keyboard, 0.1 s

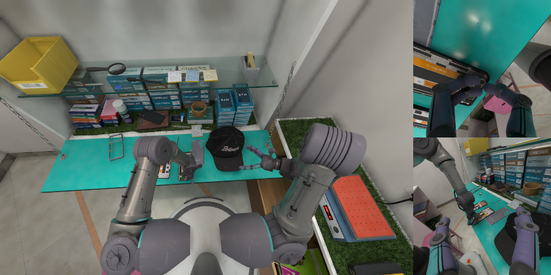R 145 515 226, -89 26 38, 42 15 90, 83, tips 0 -50 96, 8 49 97, -8 49 97. L -86 769 219, -6 100 -7, 46 -4 -89, 2, tips 0 7 83, 8 -8 85, -8 -4 84. Camera 1528, 0 86 52, 100 0 0

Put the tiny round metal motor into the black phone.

L> x2
